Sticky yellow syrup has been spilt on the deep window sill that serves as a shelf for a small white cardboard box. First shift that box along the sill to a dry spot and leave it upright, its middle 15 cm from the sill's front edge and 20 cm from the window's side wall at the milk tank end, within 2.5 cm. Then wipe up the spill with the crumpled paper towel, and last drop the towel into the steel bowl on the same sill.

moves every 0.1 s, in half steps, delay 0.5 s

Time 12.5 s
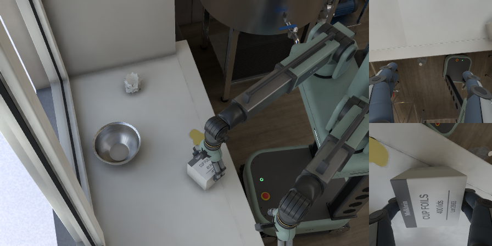C558 R526869432492599492569500427096t500443646i512555647m488555647e549811454 L573822352500600500487500599126t500575645i512426647m488426647e587771370

R498442501
R499444503
R499456503
R501474502
hold
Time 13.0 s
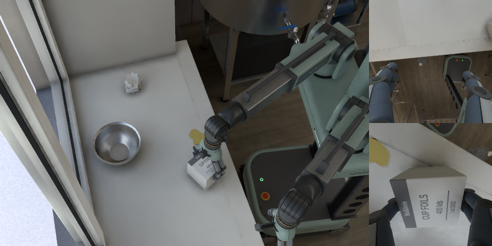C558 R526866432492599492569500427095t500443646i512555647m488555647e549808454 L573822352500600500487500599126t500575645i512426647m488426647e587771370

R501494502
hold
hold
hold
hold
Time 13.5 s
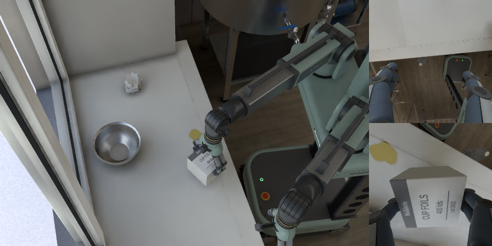C558 R526857432492599493569500427095t500443646i512555647m488555647e549801453 L573822352500600500487500599126t500575645i512426647m488426647e587771370

R501498502
hold
hold
hold
R496496514
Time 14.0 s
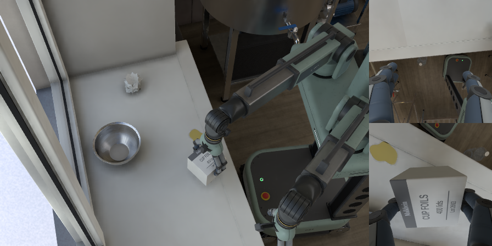C558 R526857432492599493569500427095t500443646i512555647m488555647e549801453 L573822352500600500487500599126t500575645i512426647m488426647e587771370

R489498529
R477498558
R468498584
R460498606
R456498615
